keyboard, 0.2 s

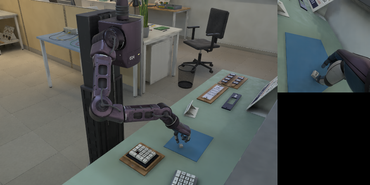R 208 701 847, 3 100 0, 100 -3 6, 14, tips 12 21 105, 13 58 106, 5 37 62, -9 34 55, -18 33 50. Base. Camera 1502, 0 47 88, 100 -1 0

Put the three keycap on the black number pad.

> w1
